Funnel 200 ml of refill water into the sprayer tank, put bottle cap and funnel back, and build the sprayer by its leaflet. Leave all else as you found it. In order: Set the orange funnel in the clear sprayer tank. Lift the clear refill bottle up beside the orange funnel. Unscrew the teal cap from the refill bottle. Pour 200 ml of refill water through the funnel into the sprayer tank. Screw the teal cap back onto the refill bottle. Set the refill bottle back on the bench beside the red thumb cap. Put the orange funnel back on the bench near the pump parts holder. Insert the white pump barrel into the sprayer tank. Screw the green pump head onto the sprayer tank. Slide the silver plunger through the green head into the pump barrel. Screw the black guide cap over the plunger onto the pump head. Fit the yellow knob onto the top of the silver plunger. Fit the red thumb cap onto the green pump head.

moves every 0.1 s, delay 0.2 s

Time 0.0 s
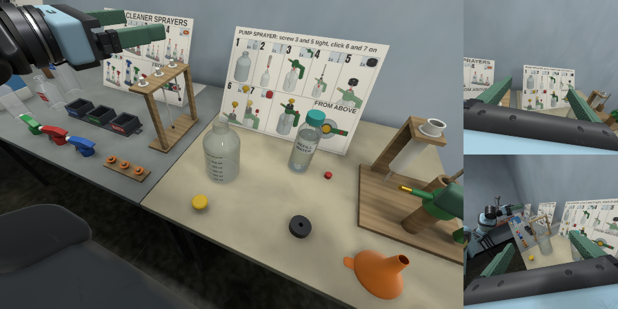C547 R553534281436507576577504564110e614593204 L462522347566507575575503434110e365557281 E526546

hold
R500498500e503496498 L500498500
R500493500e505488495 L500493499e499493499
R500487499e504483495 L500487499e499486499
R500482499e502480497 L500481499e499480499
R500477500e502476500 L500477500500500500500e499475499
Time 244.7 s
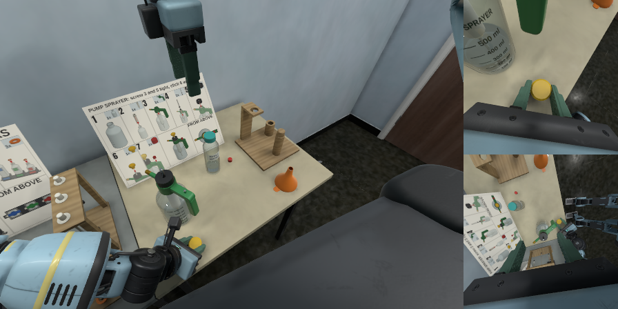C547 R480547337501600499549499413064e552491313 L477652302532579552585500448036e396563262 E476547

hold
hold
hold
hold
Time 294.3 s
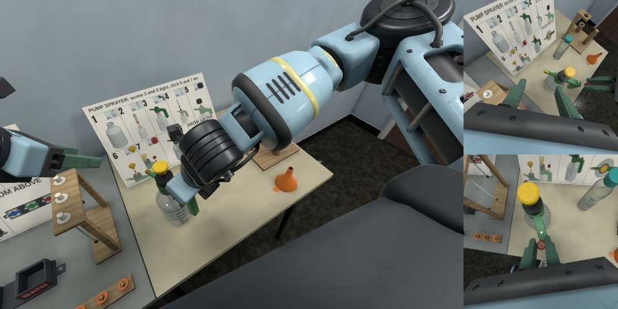C547 R474601314466590526560500580017e558524330 L429575318527579555590500457058e373512224 E476547

hold
hold
hold
hold
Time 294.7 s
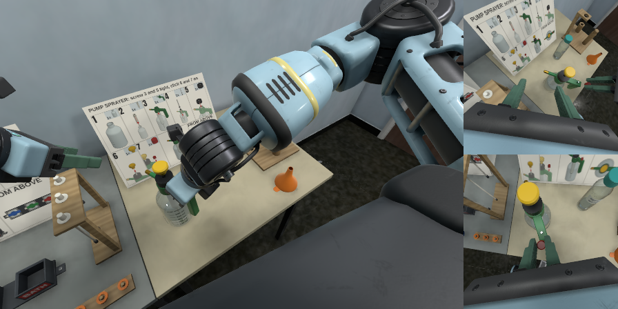C547 R474601314466590526560500580017e558524330 L429575318527579555590500457058e373512224 E476547

hold
hold
hold
hold
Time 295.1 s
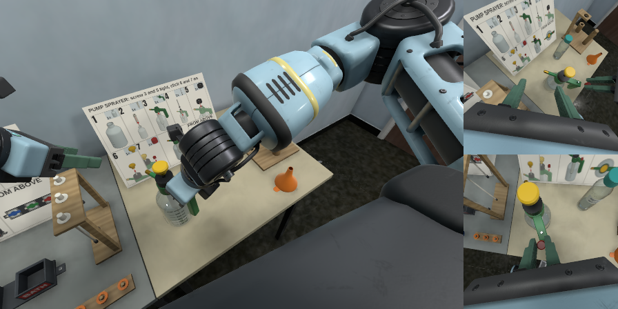C547 R474601314466590526560500580017e558524330 L429575318527579555590500457058e373512224 E476547

hold
hold
hold
hold
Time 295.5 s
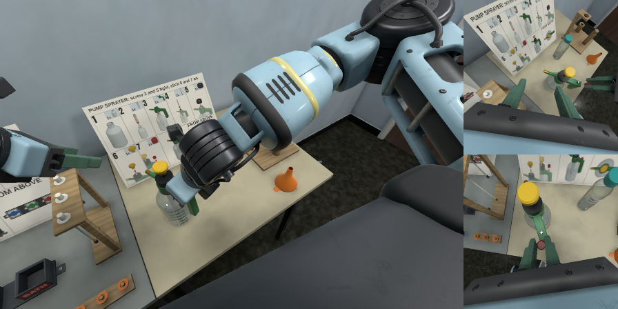C547 R474601314466590526560500580017e558524330 L429575318527579555590500457058e373512224 E476547

hold
hold
hold
hold
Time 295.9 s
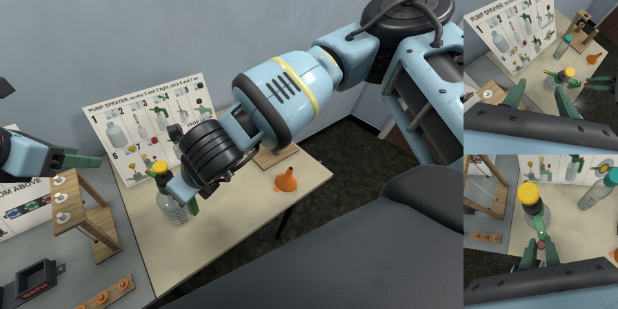C547 R474601314466590526560500580017e558524330 L429575318527579555590500457058e373512224 E476547

hold
hold
hold
hold
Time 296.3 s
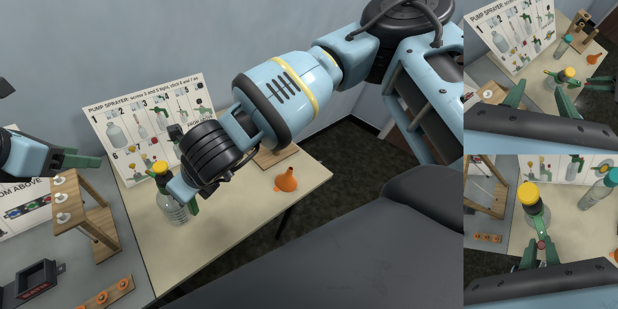C547 R474601314466590526560500580017e558524330 L429575318527579555590500457058e373512224 E476547

hold
hold
hold
hold
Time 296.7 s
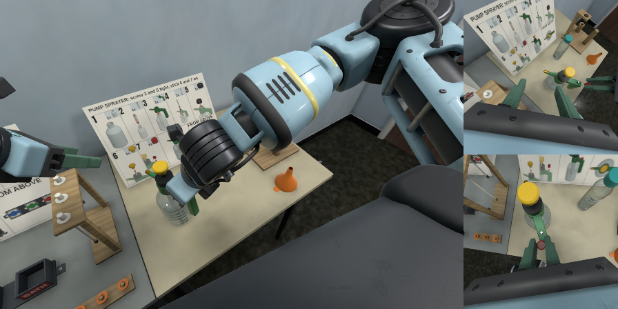C547 R474601314466590526560500580017e558524330 L429575318527579555590500457058e373512224 E476547

hold
hold
hold
hold
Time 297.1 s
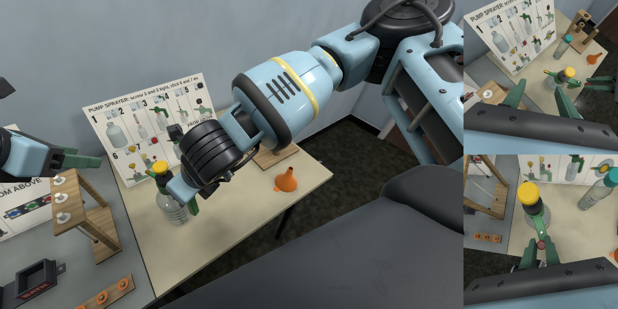C547 R474601314466590526560500580017e558524330 L429575318527579555590500457058e373512224 E476547

hold
hold
hold
hold
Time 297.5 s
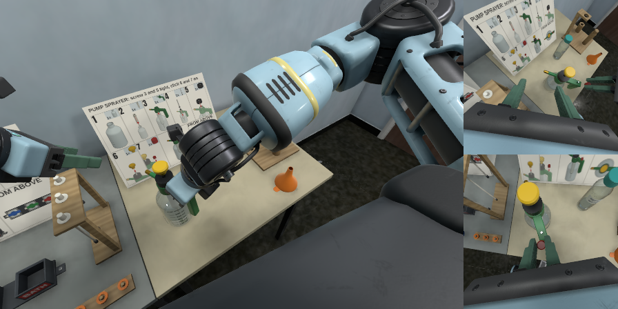C547 R474601314466590526560500580017e558524330 L429575318527579555590500457058e373512224 E476547

hold
hold
hold
hold
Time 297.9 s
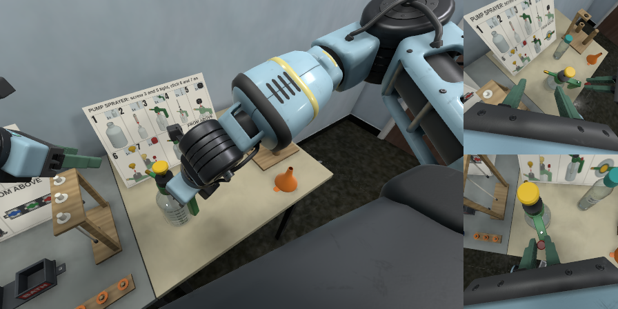C547 R474601314466590526560500580017e558524330 L429575318527579555590500457058e373512224 E476547

hold
hold
hold
hold
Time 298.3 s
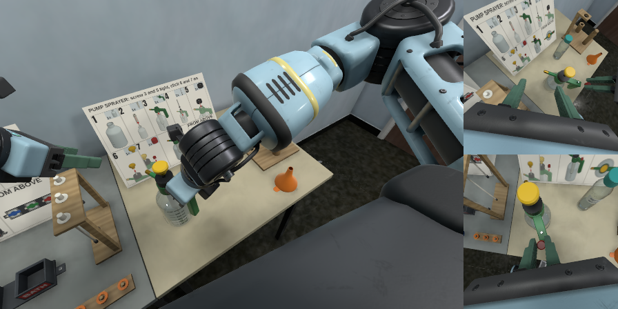C547 R474601314466590526560500580017e558524330 L429575318527579555590500457058e373512224 E476547

hold
hold
hold
hold
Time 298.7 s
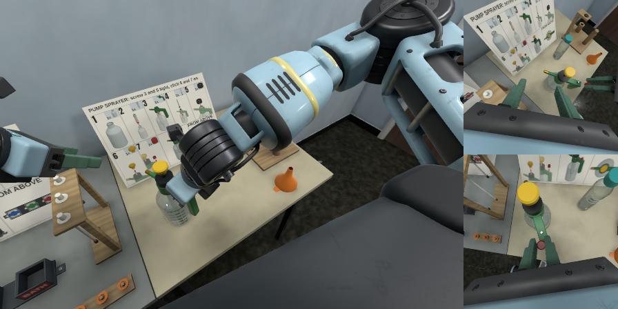C547 R474601314466590526560500580017e558524330 L429575318527579555590500457058e373512224 E476547

hold
hold
hold
hold
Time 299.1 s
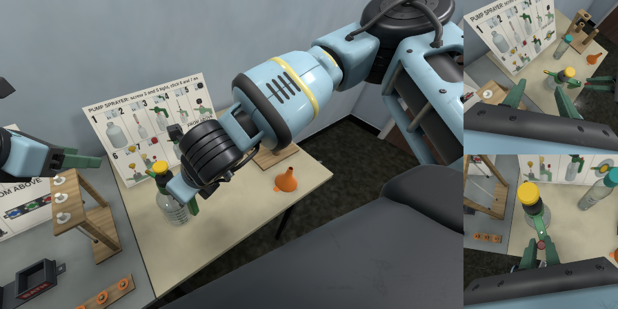C547 R474601314466590526560500580017e558524330 L429575318527579555590500457058e373512224 E476547

hold
hold
hold
hold
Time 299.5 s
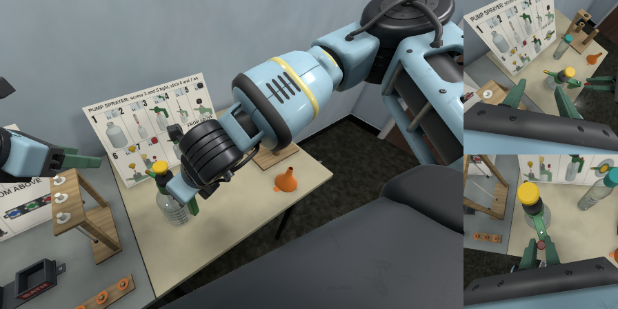C547 R474601314466590526560500580017e558524330 L429575318527579555590500457058e373512224 E476547

hold
hold
hold
hold
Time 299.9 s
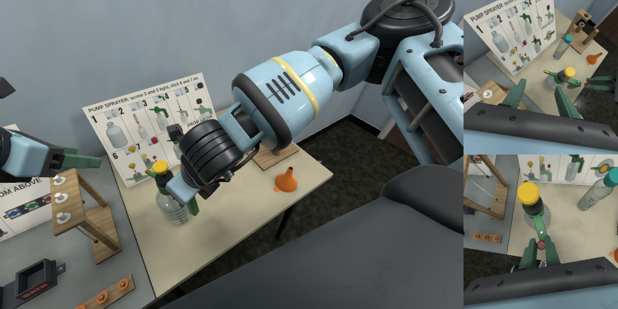C547 R474601314466590526560500580017e558524330 L429575318527579555590500457058e373512224 E476547

hold
hold
hold
hold
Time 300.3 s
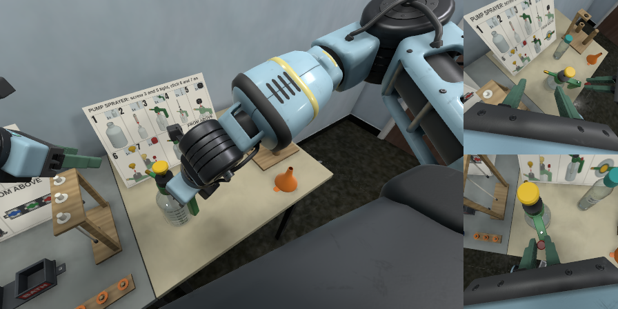C547 R474601314466590526560500580017e558524330 L429575318527579555590500457058e373512224 E476547

hold
hold
hold
hold
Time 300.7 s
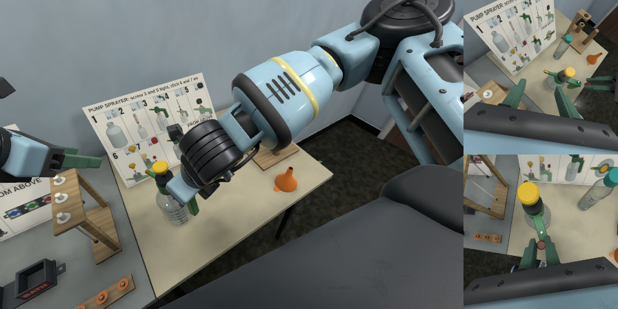C547 R474601314466590526560500580017e558524330 L429575318527579555590500457058e373512224 E476547

hold
hold
hold
hold
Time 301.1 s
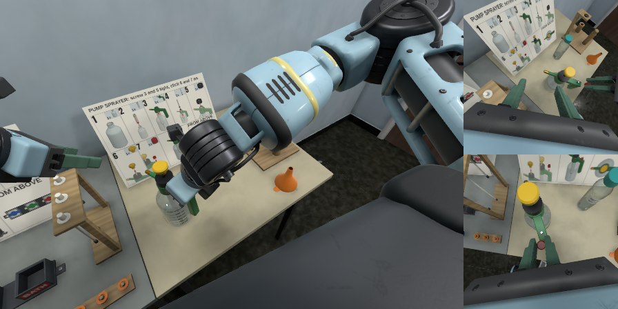C547 R474601314466590526560500580017e558524330 L429575318527579555590500457058e373512224 E476547

hold
hold
hold
hold
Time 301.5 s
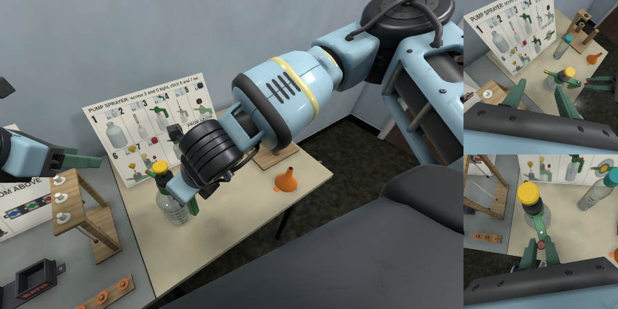C547 R474601314466590526560500580017e558524330 L429575318527579555590500457058e373512224 E476547

hold
hold
hold
hold
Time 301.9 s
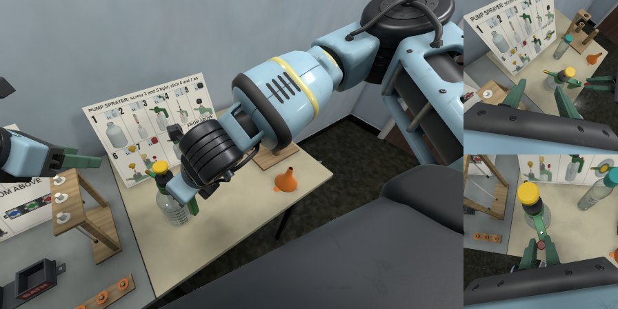C547 R474601314466590526560500580017e558524330 L429575318527579555590500457058e373512224 E476547

hold
hold
hold
hold
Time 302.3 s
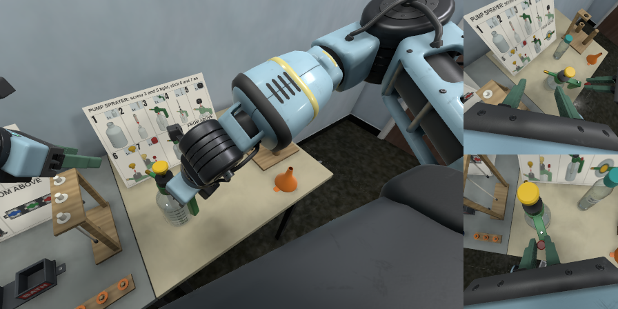C547 R474601314466590526560500580017e558524330 L429575318527579555590500457058e373512224 E476547

hold
hold
hold
hold
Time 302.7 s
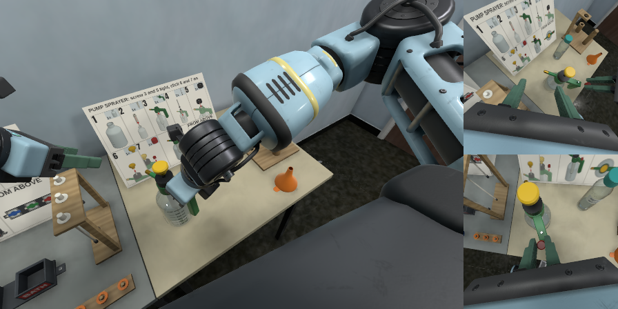C547 R474601314466590526560500580017e558524330 L429575318527579555590500457058e373512224 E476547

hold
hold
hold
hold
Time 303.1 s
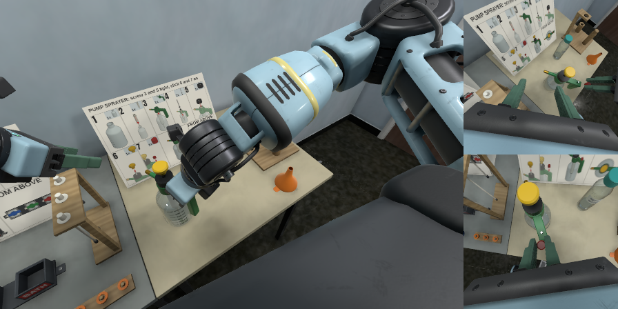C547 R474601314466590526560500580017e558524330 L429575318527579555590500457058e373512224 E476547

hold
hold
hold
hold
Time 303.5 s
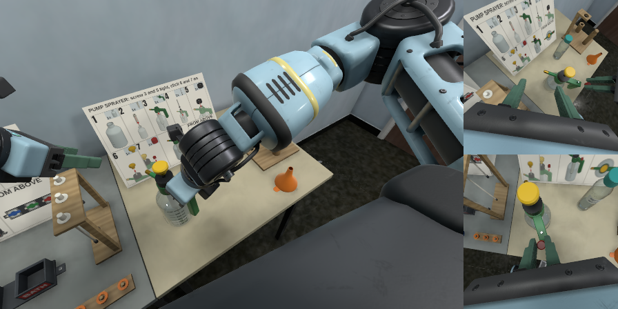C547 R474601314466590526560500580017e558524330 L429575318527579555590500457058e373512224 E476547

hold
hold
hold
hold
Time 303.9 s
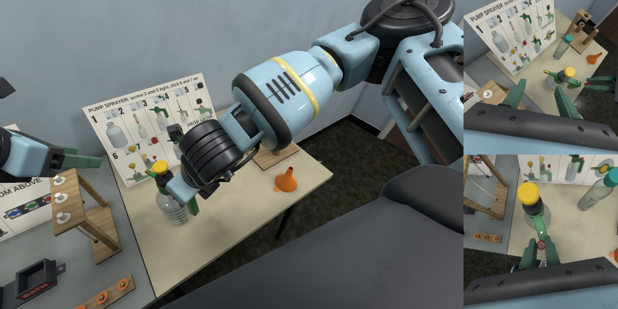C547 R474601314466590526560500580017e558524330 L429575318527579555590500457058e373512224 E476547

hold
hold
R492502507
R485505514500500501500
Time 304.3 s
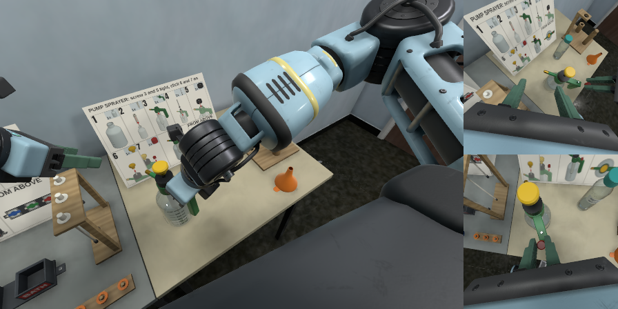C547 R474601314466590526560500580017e558524330 L429575318527579555590500457058e373512224 E476547

R488510511
R495513505
R499512502
R500511500
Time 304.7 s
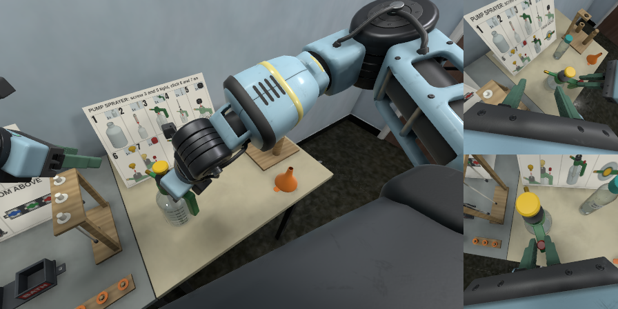C547 R470605318465590526560500580017e556528331 L429575318527579555590500457058e373512224 E476547

R500510500e496503500
R500512500
hold
hold
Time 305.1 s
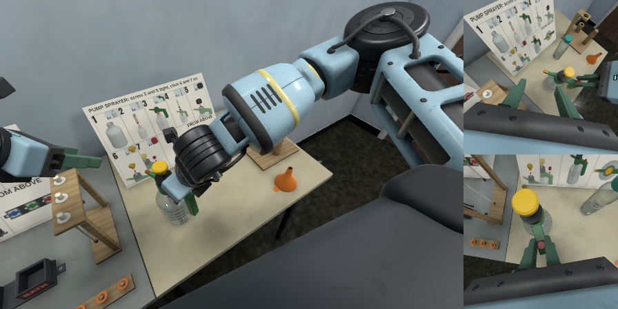C546 R469607318464589527559500581017e554529331 L429576316526579556591500457058e373513222 E476547

R499505501
R499499500
R499498501
hold
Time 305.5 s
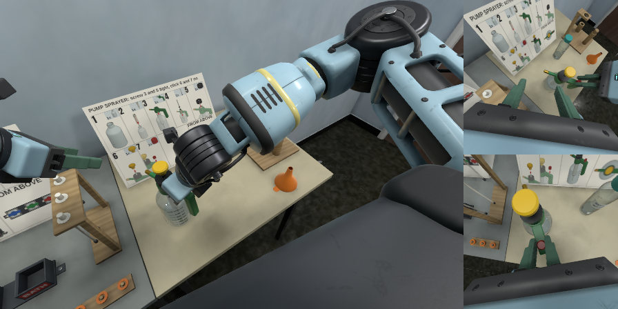C546 R469607318465590526559500581017e554529331 L428576317526579555591500457058e373513222 E476547

hold
hold
hold
hold
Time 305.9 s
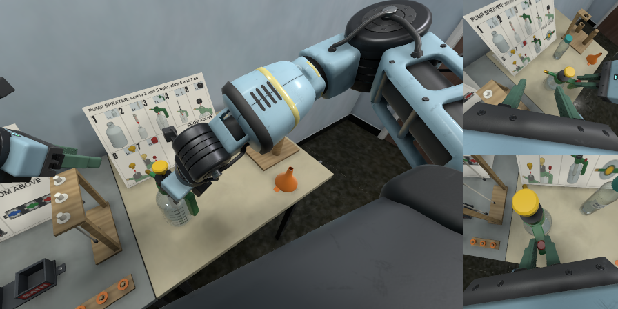C547 R470606318465590526560500580017e555528331 L429575318527579555590500457058e373512224 E476547

hold
hold
hold
hold
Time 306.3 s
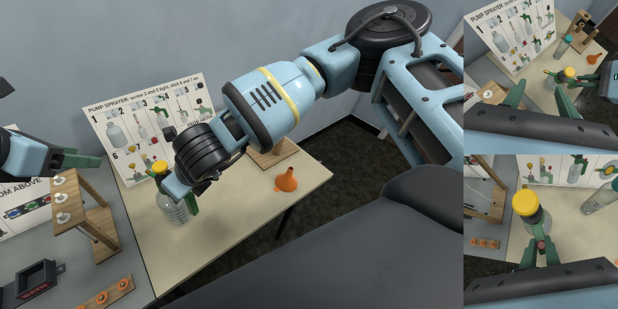C547 R470606318465590526560500580017e555528331 L429575318527579555590500457058e373512224 E476547

hold
hold
hold
hold
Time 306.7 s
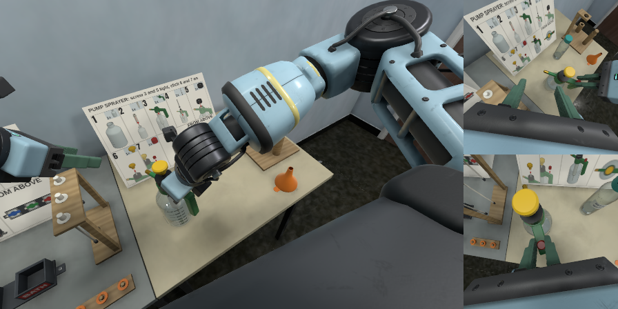C547 R470606318465590526560500580017e555528331 L429575318527579555590500457058e373512224 E476547

hold
hold
hold
hold
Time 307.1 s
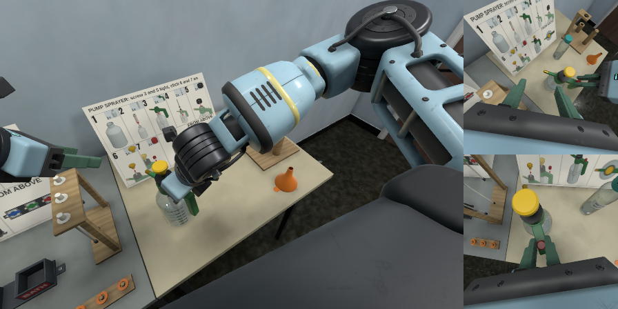C547 R470606318465590526560500580017e555528331 L429575318527579555590500457058e373512224 E476547

hold
hold
hold
hold
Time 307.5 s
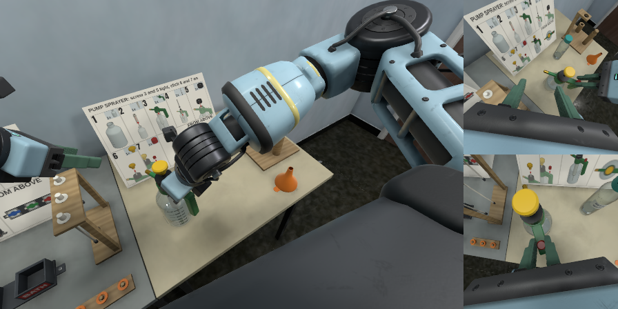C547 R470606318465590526560500580017e555528331 L429575318527579555590500457058e373512224 E476547

hold
hold
hold
hold
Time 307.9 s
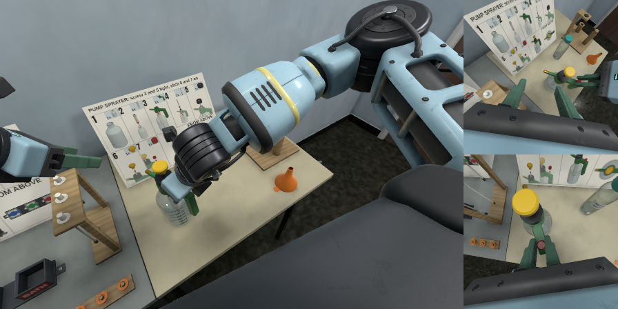C547 R470606318465590526560500580017e555528331 L429575318527579555590500457058e373512224 E476547

hold
hold
hold
hold
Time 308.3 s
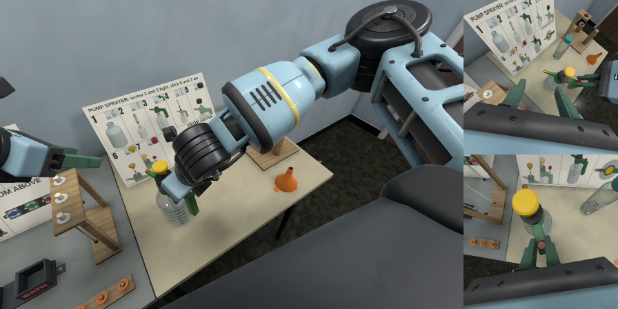C547 R470606318465590526560500580017e555528331 L429575318527579555590500457058e373512224 E476547

hold
hold
hold
hold
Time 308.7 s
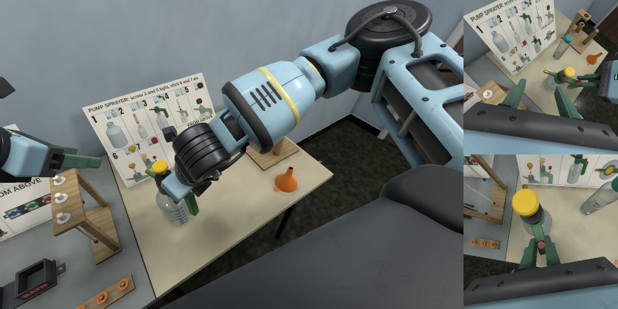C547 R470606318465590526560500580017e555528331 L429575318527579555590500457058e373512224 E476547

hold
hold
R500501500
R500502500500500500519
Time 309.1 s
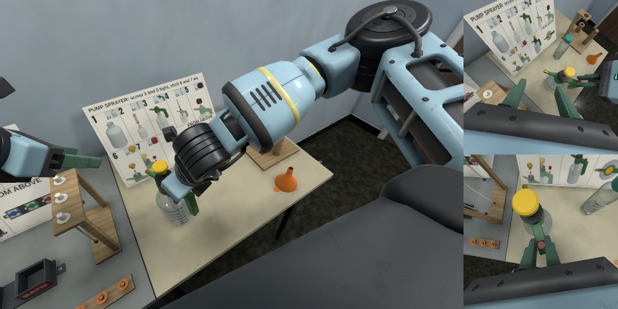C547 R470606318465590526560500580017e555528331 L429575318527579555590500457058e373512224 E476547

R500502500
hold
hold
R501499499
